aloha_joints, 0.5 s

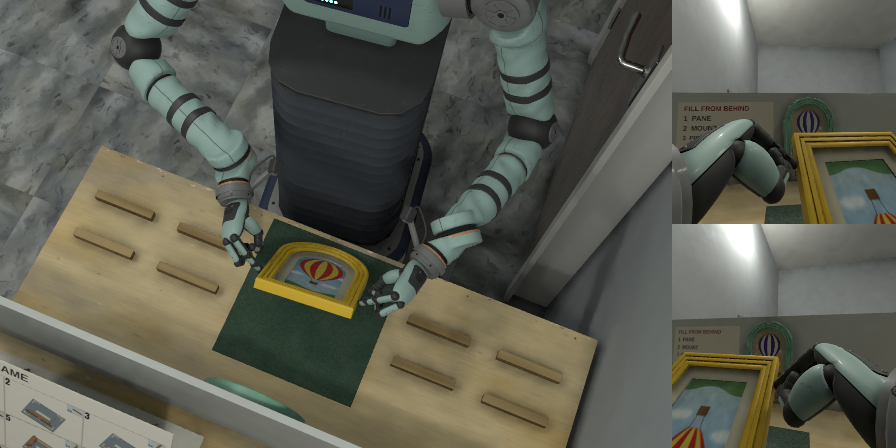R joints 30 36 -49 109 136 43 -70, 521 -40 146, 52 70 -49, 83 -26 50, 0, tips 18 37 68, 14 46 106, 5 37 62. L joints 13 25 -12 105 52 -24 34, 539 149 148, 47 -74 -48, -84 -20 -50, 0, tips 18 -37 67, 16 -37 104, 5 -37 63. Torso joints 282. Base. Camera 992 182 1577, -37 -8 -92, -28 96 3
[0.219, 0.441, -0.215, 1.831, 0.904, -0.421, 0.596, 0.00, 0.018, -0.037, 0.067, 0.016, -0.037, 0.104, 0.005, -0.037, 0.063, 0.522, 0.623, -0.862, 1.900, 2.368, 0.757, -1.227, 0.00, 0.018, 0.037, 0.068, 0.014, 0.046, 0.106, 0.005, 0.037, 0.062, 0.282, 0.000, 0.000, 0.000]

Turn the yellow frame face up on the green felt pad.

[0.450, 0.410, -0.346, 1.412, 0.875, -0.413, 0.505, 0.00, 0.018, -0.037, 0.067, 0.016, -0.033, 0.102, 0.005, -0.036, 0.063, 0.735, 0.557, -1.018, 1.484, 2.565, 0.640, -1.237, 0.00, 0.018, 0.037, 0.068, 0.016, 0.031, 0.101, 0.005, 0.037, 0.062, 0.282, 0.000, 0.000, 0.000]
